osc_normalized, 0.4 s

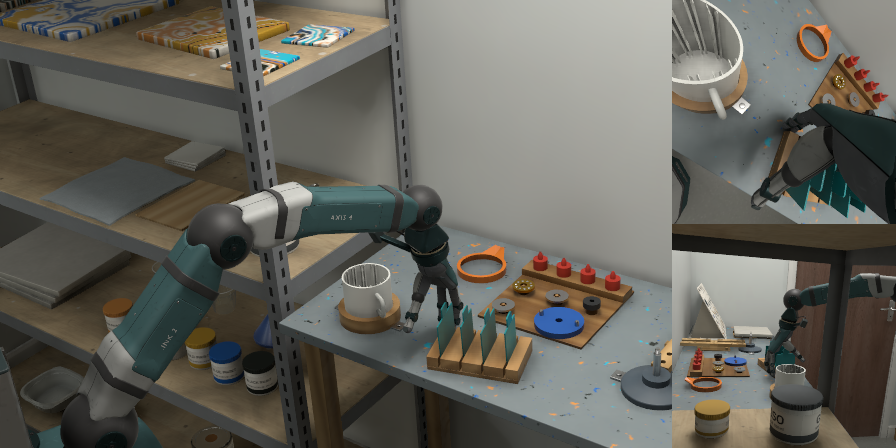R 653 25 49, -41 -21 -89, 84 29 -46, 96, tips 15 -12 123, 24 105 124, 7 108 125. Base. Camera -124 -1326 1074, 37 81 -46, 88 -46 -10

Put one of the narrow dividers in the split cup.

[-0.230, -0.153, 0.009, -0.075, -0.007, 0.373, -1.00, 0.000, 0.000, 0.000, 0.000, 0.000, 0.000, 0.004, -0.007, 0.003, 0.000, 0.000, 0.000]
